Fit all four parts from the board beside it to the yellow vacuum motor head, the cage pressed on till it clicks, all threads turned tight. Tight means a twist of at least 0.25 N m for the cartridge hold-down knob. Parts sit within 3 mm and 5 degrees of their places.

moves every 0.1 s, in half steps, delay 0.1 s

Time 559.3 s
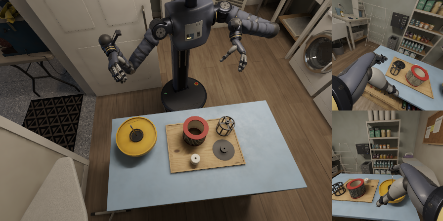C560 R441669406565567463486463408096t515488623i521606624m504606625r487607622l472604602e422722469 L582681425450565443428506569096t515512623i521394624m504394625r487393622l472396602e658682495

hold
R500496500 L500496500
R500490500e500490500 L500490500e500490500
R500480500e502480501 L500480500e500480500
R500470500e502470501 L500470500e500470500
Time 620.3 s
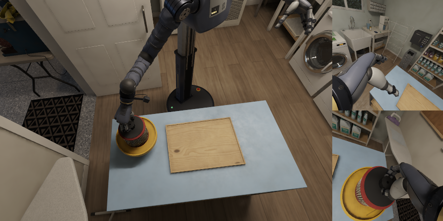C560 R441700345500600499456499410033t515523624i524571625m506570625r490543556l478542551e461678443 L629622416471565430410506543096t515512623i521394624m504394625r487393622l472396602e680623506

R500504500500554500500t505529491
R500504500500556500500
R500504500500552500500
R501504498502532501500e513504480
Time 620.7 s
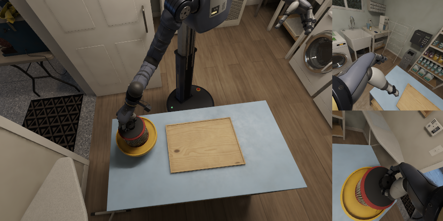C560 R442700345500600499424499435033t515523624i524571625m506570625r490543556l478542551e468682438 L630622416471565430410506543096t515512623i521394624m504394625r487393622l472396602e680623506

hold
R500504500
hold
Rt503522494i498489497m500491497
Rt501508498i499496499m500497499
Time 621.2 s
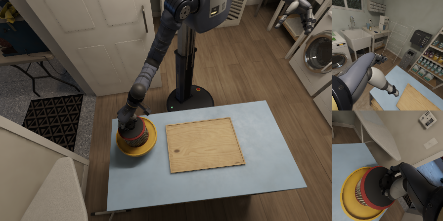C560 R442701345500600499418499442033t515523624i524571625m506571625r490543556l478542551e470682435 L629622416471565430410506543096t515512623i521394624m504394625r487393622l472396602e680623506

Rt500499500i500501500m500501500
Rt500498500i500502500m500502500
Rt500497500i500503500m500503500
Rt500496500i500504500m500504500
Rt501490500i500508500m500509500r500498504l501498502
Rt501493500i500506500m500507500r500499504l501498505
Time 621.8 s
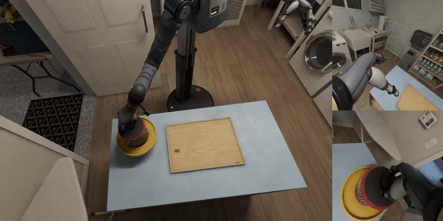C560 R442701345500600500418499442041t514519624i524575625m506574625r490543556l478542551e470682435 L629622416471565430410506543096t515512623i521394624m504394625r487393622l472396602e680623506

Rr500498507l500499504
Rl500499503
Rr500500503
R500496500496500503500r500500502l500500502
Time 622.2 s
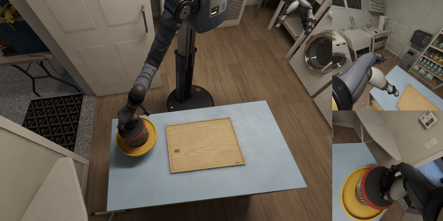C560 R442701345500600500418499442054t515512624i524581625m506581625r490540563l478540556e470682435 L629622416471565430410506543096t515512623i521394624m504394625r487393622l472396602e680623506

R502494501494500508500r500500502l501500502
R505488503489500517500
R507482504485500524500r500500502l501500502
R509482505481500526500
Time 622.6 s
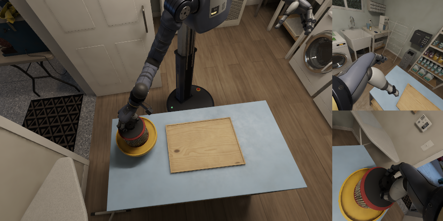C560 R442700345495600496419494442054t515512624i524581625m506581625r490540565l479539558e470683438 L629622416471565430410506543096t515512623i521394624m504394625r487393622l472396602e680623506

R511484506481500526500
R516492509480500528500
R517498511480500528500
R517502511482500525500e514508542
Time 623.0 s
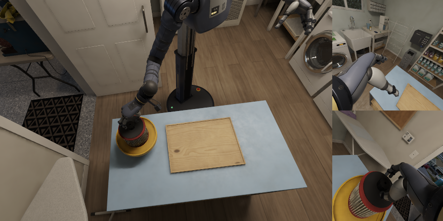C560 R443696346473594481423467445054t515512624i524581625m506581625r490540566l479539559e473686446 L629622416471565430410506543096t515512623i521394624m504394625r487393622l472396602e680623506

R515506510486500522500e512506533
R508510506491500513500e509504521
R504514502
R500512500
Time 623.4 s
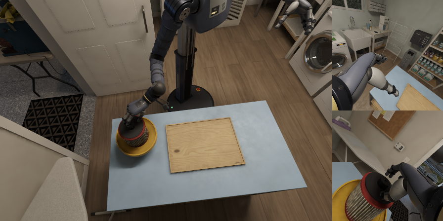C560 R446697348459587471429450450054t515512624i524581625m506581625r490540566l479539559e476688453 L629622416471565430410506543096t515512623i521394624m504394625r487393622l472396602e680623506

R498510499t500499501
hold
Rt500497501
R498510495
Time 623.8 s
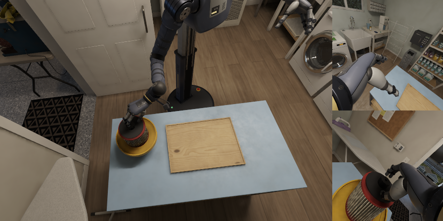C560 R446697348459586470430450450051t515515624i524581625m506581625r490540566l479539559e476688453 L630622416471565430410506543096t515512623i521394624m504394625r487393622l472396602e680623506

R502508483t500496500
R506506467
R504506450t501495500
R494508435t501495501
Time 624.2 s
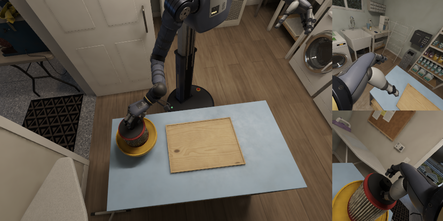C560 R447697345459586470429450450052t514514624i524581625m506581625r490540566l479539559e477688450 L630622417471565430410506543096t515512623i521394624m504394625r487393622l472396602e680623506

R469508431e488486439
R443508437e475478446
R419508465e467478473
R410510499t502495500e460482506
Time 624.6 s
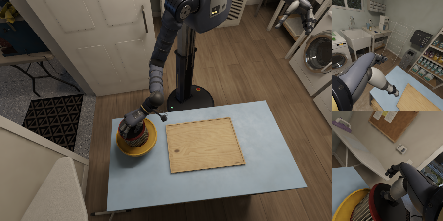C560 R442697332459586471430450450053t514513625i524581625m506581625r490540566l479539559e475685437 L630622416471565430410505543096t515512623i521394624m504394625r487393622l472396602e680623506

R420510539t502495500
R442510569
R479510589t497494500
R518508594t494491499e508510591
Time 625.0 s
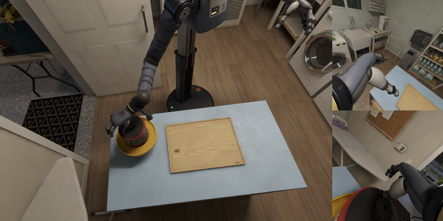C560 R426697337459586470429450450050t521516625i524581625m506581625r490540566l479539559e468683444 L629622416471565430410505543096t515512623i521394624m504394625r487393622l472396602e680623506

R554504572e525514568
R580506541t497489499e539520537
R586508496t498491500e543520496
R579510459e539518457
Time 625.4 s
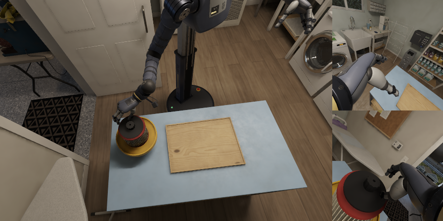C560 R435697352459586470430449450053t515513624i524581625m506581625r490540566l479539559e472686458 L629622417471565430410506543096t515512623i521394624m504394625r487393622l472396602e680623506

R551510430e527510428
R520510416e513500416
R481510417t502492500e495490420
R448510429e480482437
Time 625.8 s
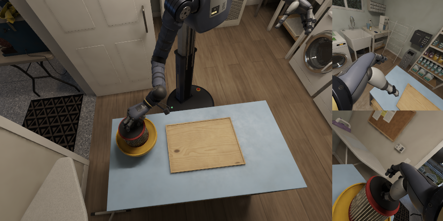C560 R447697340459586470430449450053t511513624i524581625m506581625r490540566l479539559e478688445 L630622416471565430410506543096t515512623i521394624m504394625r487393622l472396602e680623506

R422510460t504492500
R410510495t505493500
R419512536t505495501
R439512567
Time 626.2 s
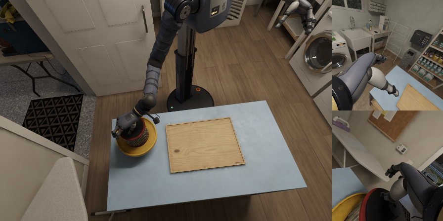C560 R433697331459587471430450450057t514509624i524581625m506581625r490540566l479539559e472684437 L630622416471565430410505543096t515512623i521394624m504394625r487393622l472396602e680623506

R475512589t496496500e489504587
R514510596t493492499e504508593
R556506578t495489499e526516575
R580506545t495489500e541520542
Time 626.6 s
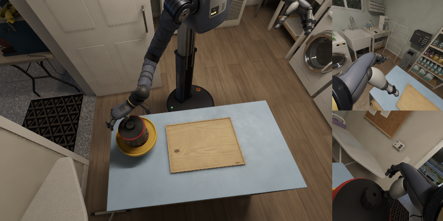C560 R427698346460587471429450450050t518516624i524581625m506581625r490540566l479539559e469684453 L629622416471565430410506543096t515512623i521394624m504394625r487393622l472396602e680623506

R587508499t496490500e545520501
R578510460e540518463
R553510431e528510431
R523510415e516500415
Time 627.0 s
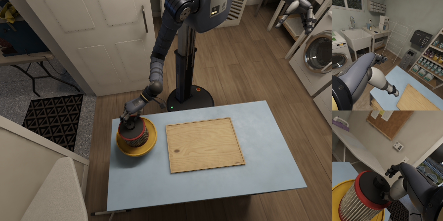C560 R444697349459586470430449450054t512512624i524581625m506581625r490541566l479539559e478689454 L630622416471565430410505543096t515512623i521394624m504394625r487393622l472396602e680623506

R484510416t502492500e498490419
R450510428e480482435
R422512458t504493500e468480467
R411512493t505494500e460482499
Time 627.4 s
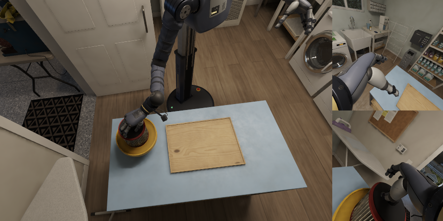C560 R442697332459586471430450450056t511510624i524581625m506581625r490541566l479539559e478687438 L630622416471565430410505543096t515512623i521394624m504394625r487393622l472396602e680623506

R418512535t505495500e462490536
R435512565t503496500e472498564
R471512589t495496500e490506586
R510512599t492494500e508512595
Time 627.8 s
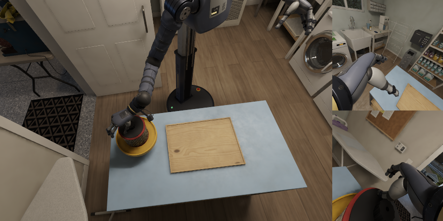C560 R427697336460587470429450450053t524513624i524581625m506581625r490540566l479539559e470684442 L630622415471565430410505543096t515512623i521394624m504394625r487393622l472396602e680623506

R552508580t494491500e529516577
R576506548t496490500e542518545
R588508502e546518504
R582510462t497492500e541518465
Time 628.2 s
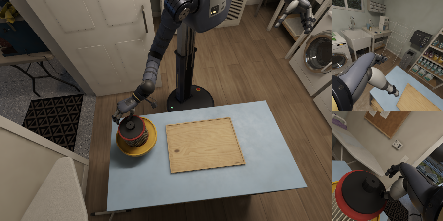C560 R435698352459586470429449450053t515513625i524581625m506581625r490540566l479539559e475687458 L629622417471565430410506543096t515512623i521394624m504394625r487393622l472396602e680623506

R557510433e529512434
R525510416t501492500e515502417
R485510415t502492500e498490419
R451510426t504492500e481482433
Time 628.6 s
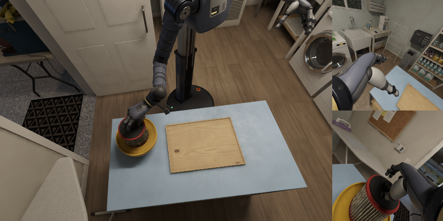C560 R447698340459586470430449450054t511512624i524581625m506581625r490540566l479539559e481689445 L630622416471565430410506543096t515512623i521394624m504394625r487393622l472396602e680623506

R423512457t504493500e467480464
R412512491t505494500e461482497
R418512531t505495500e462488532
R435512562t504496500e471496562
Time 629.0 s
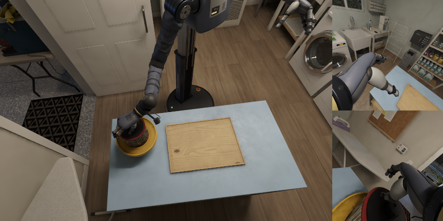C560 R433698331459586471430450450056t513510624i524581625m506581625r490540566l479539559e475685437 L630622416470565430410505543096t515512623i521394624m504394625r487393622l472396602e680623506

R468512585t497497500e489506583
R507512597t493494500e507512592
R551506582t494491500e528516579
R576506552t495489500e541518551
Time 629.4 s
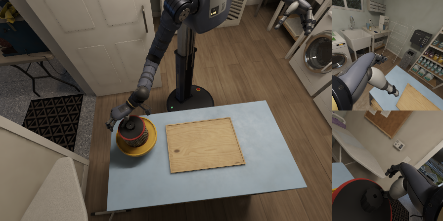C560 R426699346460587471429450450050t518516624i524581625m506581625r490540566l479539559e472686452 L629622415471565430410506543096t515512623i521394624m504394625r487393622l472396602e680623506

R578508515t495490500
R567510486
R548510474t500491500
R532510474t503490500
